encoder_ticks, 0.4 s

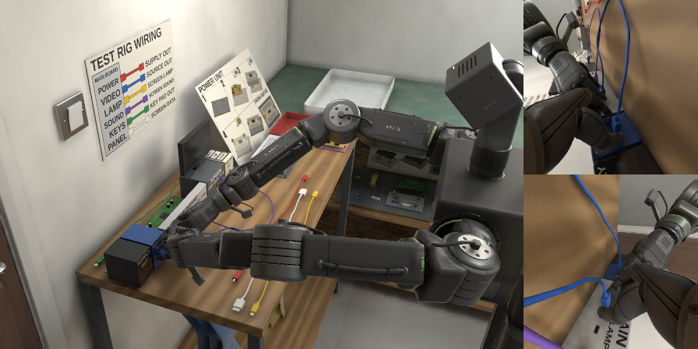R joints 99 5 -134 60 36 1 23, 715 37 38, 76 -1 -64, 2 100 0, 15, tips 13 20 104, 13 59 106, 6 37 58, -9 34 52, -18 33 47. L joints 102 25 -136 67 26 13 22, 718 126 40, 76 0 -66, 0 100 1, 15, tips 13 -20 104, 13 -59 106, 6 -36 58, -9 -35 51, -18 -33 46. Torso joints 633. Base. Camera 163 929 851, 30 -80 -53, -93 -36 1
3172,2102,524,2734,2458,2056,2312,15,13,20,104,13,59,106,6,37,58,-9,34,52,-18,33,47,3203,2337,498,2815,2347,2199,2298,15,13,-20,104,13,-59,106,6,-36,58,-9,-35,51,-18,-33,46,633,0,0,2048

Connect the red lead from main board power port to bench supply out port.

3172,2099,521,2731,2459,2058,2314,16,13,20,104,13,59,106,5,36,62,-9,35,54,-18,33,50,3202,2333,497,2807,2347,2203,2300,15,13,-19,104,13,-58,106,5,-37,63,-8,-34,55,-17,-32,49,633,0,0,2048
